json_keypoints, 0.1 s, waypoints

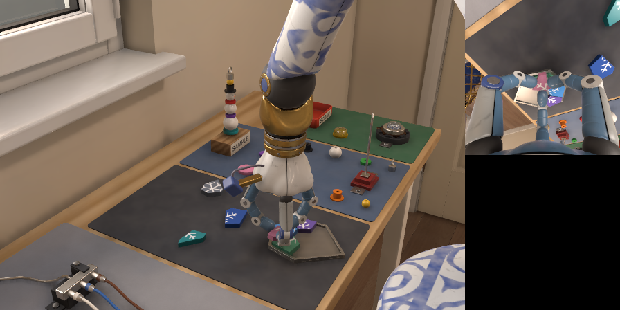R 416 -42 818, 1 0 -100, 56 -83 1, 19, tips 0 -18 132, 15 9 132, -14 8 132. Base. Camera 114 586 1322, 47 -75 -47, -85 -52 -1
{"arm": {"points": [414.8, -41.8, 937.9, 405.4, -26.0, 817.7, 427.0, -58.0, 818.0], "thumb": [0.0, -18.1, 132.5], "index": [14.9, 8.6, 132.5], "middle": [-14.3, 8.2, 131.9]}, "base": [0.0, 0.0, 0.000]}

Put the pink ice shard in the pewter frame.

{"arm": {"points": [379.0, -50.6, 925.9, 372.9, -40.3, 805.9, 385.5, -60.9, 805.9], "thumb": [0.0, -13.1, 129.4], "index": [8.0, 3.7, 127.6], "middle": [-9.4, 5.2, 128.9]}, "base": [0.9, -0.5, 0.000]}
